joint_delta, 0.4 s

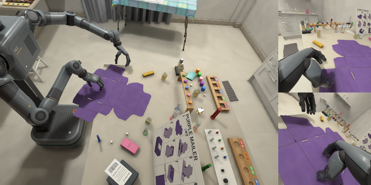R joints 28 29 -63 118 0 -92 75, 472 -6 29, 2 -2 -100, 100 -4 2, 56, tips 17 10 123, 27 83 125, 6 83 124, -16 84 121. L joints 41 59 -46 88 93 -45 27, 646 193 67, -21 -59 -78, -98 16 14, 63, tips 17 -9 124, 27 -87 125, 6 -89 124, -16 -89 121. Torso joints 654. Base. Camera 719 -745 941, 6 60 -80, 100 -2 6

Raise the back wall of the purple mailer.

R495492506494488465540501t500500500i500500500m500500500r500500500 L514546433628288511533496t499499500i500502500m500503500r500504500 B500500500
